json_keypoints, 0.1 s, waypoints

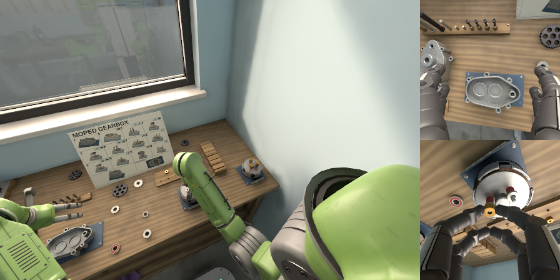R 475 -126 106, 27 -14 -95, 48 88 0, 13, tips 19 -14 146, 18 15 146, -18 6 143, -18 -7 143. L 511 394 165, 40 15 -91, 3 -99 -15, 126, tips 18 74 147, 18 -74 147, -18 -74 147, -18 74 147. Base. Camera 104 -32 768, 64 -28 -72, -41 -91 0
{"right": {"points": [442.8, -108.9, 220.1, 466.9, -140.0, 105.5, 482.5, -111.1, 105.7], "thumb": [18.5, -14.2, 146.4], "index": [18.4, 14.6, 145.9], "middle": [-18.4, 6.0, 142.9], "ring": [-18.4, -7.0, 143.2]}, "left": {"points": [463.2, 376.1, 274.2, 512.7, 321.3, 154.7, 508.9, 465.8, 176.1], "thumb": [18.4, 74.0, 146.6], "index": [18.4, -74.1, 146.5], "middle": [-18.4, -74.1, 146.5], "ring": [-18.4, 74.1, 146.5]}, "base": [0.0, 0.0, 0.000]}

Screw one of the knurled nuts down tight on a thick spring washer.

{"right": {"points": [456.4, -97.1, 219.1, 459.4, -135.3, 104.9, 478.3, -129.0, 105.0], "thumb": [18.5, -4.2, 142.4], "index": [17.4, -0.3, 140.9], "middle": [-18.4, 0.3, 141.0], "ring": [-18.4, -1.2, 141.3]}, "left": {"points": [463.6, 375.7, 274.3, 513.0, 320.8, 154.7, 509.2, 465.3, 176.2]}, "base": [-0.2, -0.1, -0.001]}
